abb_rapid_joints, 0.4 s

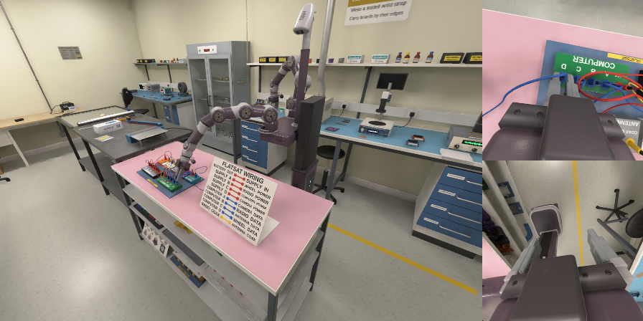R joints 19 -19 44 110 0 45 -19, 310 -272 311, 0 0 -100, 0 -100 0, 94. L joints 51 79 2 59 118 -23 -89, 391 719 73, 2 56 -83, 100 -4 -1, 14. Torso joints 860. Base. Camera -634 1268 773, 58 -66 -47, -76 -64 -3
T_ROB_R: MoveAbsJ [18.9,-18.9,44.1,109.9,0.0,44.9,-18.9], vmax, fine, tool0;
T_ROB_R: g_MoveTo 94.0;
T_ROB_L: MoveAbsJ [51.0,78.9,2.3,58.8,118.4,-23.0,-89.1], vmax, fine, tool0;
T_ROB_L: g_MoveTo 13.8;
Set_torso [860.0];
Set_base [0.0,0.0,0.0];

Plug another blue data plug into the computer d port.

T_ROB_R: MoveAbsJ [18.6,-18.9,44.1,109.9,-0.1,44.9,-18.6], vmax, fine, tool0;
T_ROB_L: MoveAbsJ [51.1,80.7,2.2,57.2,118.2,-22.9,-89.0], vmax, fine, tool0;
T_ROB_L: g_MoveTo 0.4;
